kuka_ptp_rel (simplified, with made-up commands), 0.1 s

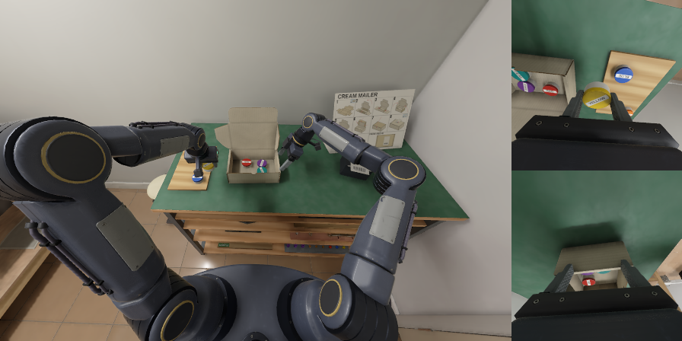R joints 23 64 59 64 -46 75 -62, 600 -99 84, -2 44 -90, -100 -1 1, 89. L joints -25 23 -23 103 -22 38 21, 520 215 131, 36 3 -93, -8 100 0, 48. Torso joints 465. Base. Camera 49 3 655, 65 2 -76, 3 -100 0

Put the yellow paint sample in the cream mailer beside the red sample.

R: GRIP(89.7)
L: PTP_REL {A1 -0.90, A2 2.90, A3 0.65, A4 -3.03, A5 0.50, A6 1.00, A7 1.10}
L: GRIP(38.6)
